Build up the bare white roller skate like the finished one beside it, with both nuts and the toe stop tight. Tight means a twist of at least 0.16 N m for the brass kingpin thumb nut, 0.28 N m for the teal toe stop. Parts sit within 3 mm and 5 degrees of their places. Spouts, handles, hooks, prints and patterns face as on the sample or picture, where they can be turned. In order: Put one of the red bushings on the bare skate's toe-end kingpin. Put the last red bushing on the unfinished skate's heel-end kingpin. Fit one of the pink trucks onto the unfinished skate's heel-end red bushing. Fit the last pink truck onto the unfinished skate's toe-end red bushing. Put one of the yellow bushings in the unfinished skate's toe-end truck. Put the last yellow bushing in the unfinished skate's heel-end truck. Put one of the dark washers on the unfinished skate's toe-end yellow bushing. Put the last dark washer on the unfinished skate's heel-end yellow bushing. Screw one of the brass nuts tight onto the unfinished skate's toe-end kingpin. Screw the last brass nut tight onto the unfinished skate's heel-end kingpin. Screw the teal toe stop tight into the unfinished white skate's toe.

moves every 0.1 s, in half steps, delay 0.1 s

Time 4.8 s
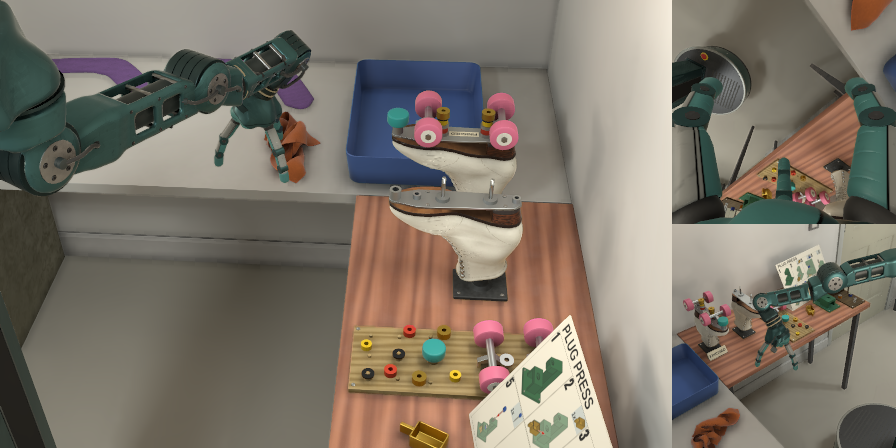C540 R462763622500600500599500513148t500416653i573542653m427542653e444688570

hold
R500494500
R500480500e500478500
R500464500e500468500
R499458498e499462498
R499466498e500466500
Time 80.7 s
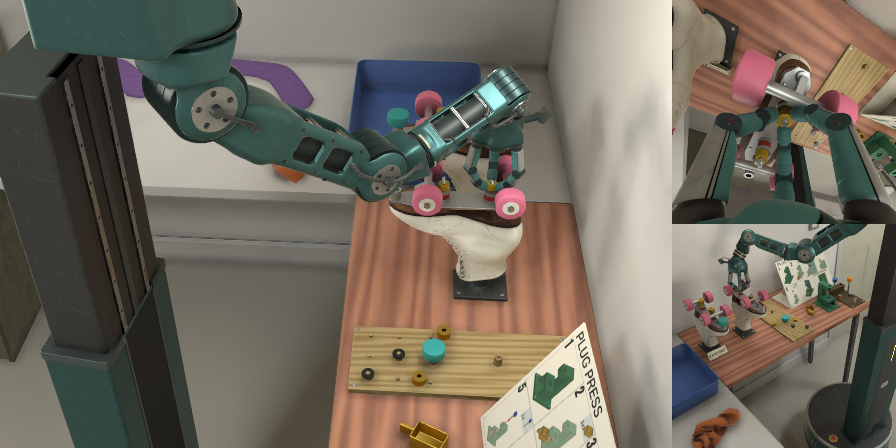C540 R572747578500600500484500401018t500483652i516509652m485508653e514699525

R499472498t500497500i502501500
R487454493m498501500
R471448482500502500500m498501500
R457472455498508501500t500499500
R448504427498512501500
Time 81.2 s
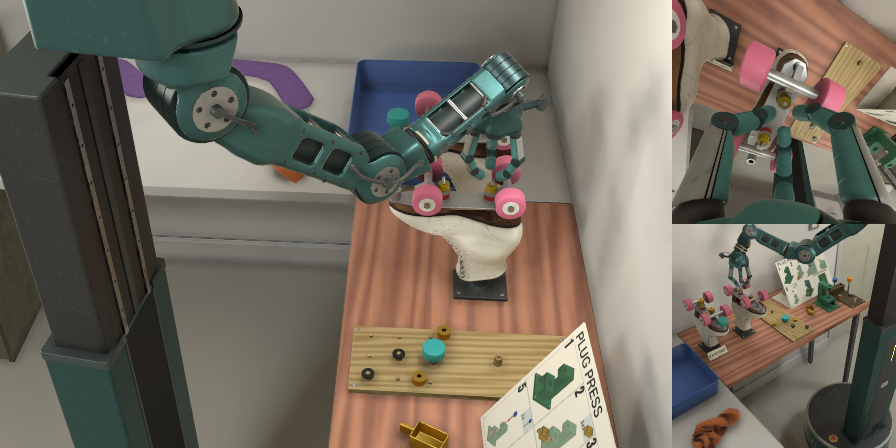C540 R568738575501600500483500401023t500480652i518510652m483510653e511703523

R448534411498512501500
R454552409500510500500
R459566412498510501500
R460570420498508501500
R458572426498506501500
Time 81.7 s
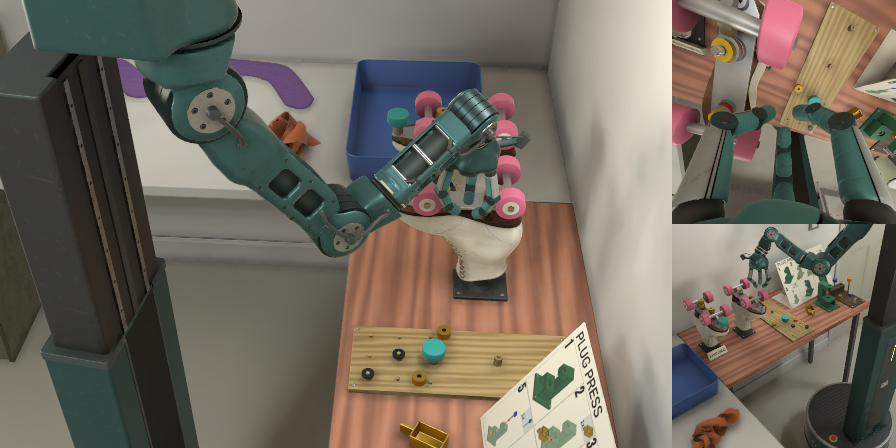C540 R556749553500600500474500404024t500480652i518510652m482510653e496719508

R451574431
R445576436500498500500
R440576440500494500500
R437576443500490500500
R435576447500490500500
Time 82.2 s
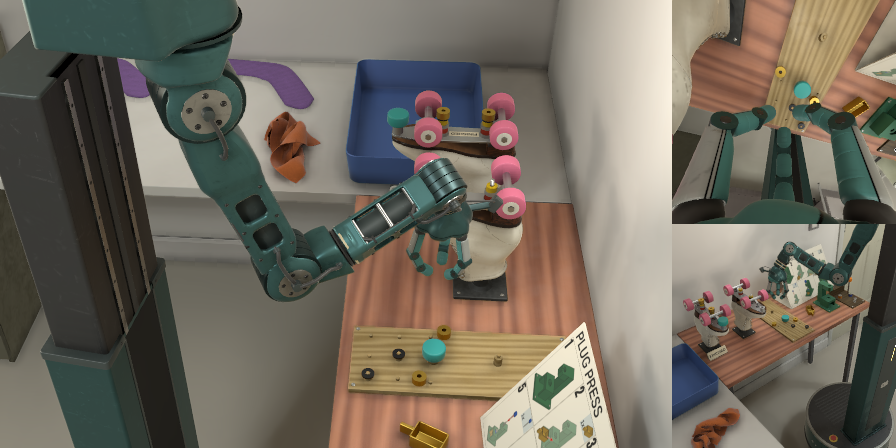C540 R542768536500600500475500403024t500480652i518510652m482510653e476728496

R435576452500488500500
R433576453498488501500
R431576455498488501500
R433572456500488500500
R440564463500490500500
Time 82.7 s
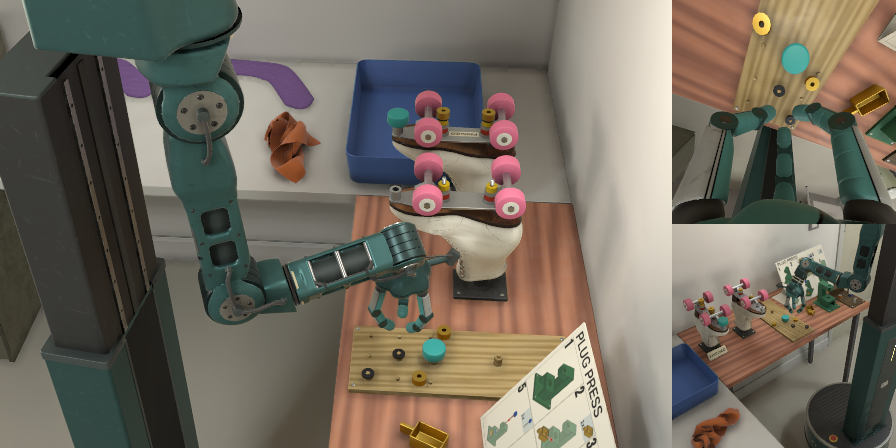C540 R525788524500600500485500401024t500480652i518510652m482510653e457729490

R451554470500492500500
R463540478500494500500
R475528484500494500500
R484516490
R493508495
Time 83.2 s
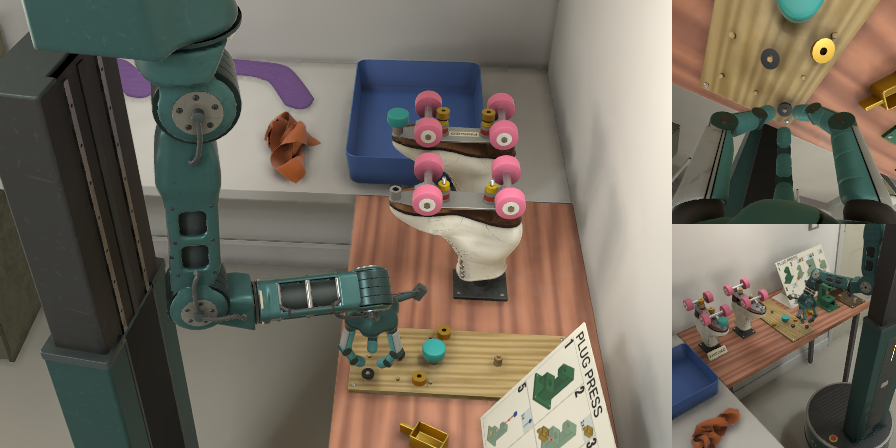C540 R515798518500600500491500400024t500480652i518510652m482510653e450729488

R498502497
hold
hold
hold
R498514501t500496500i503502500m497502500
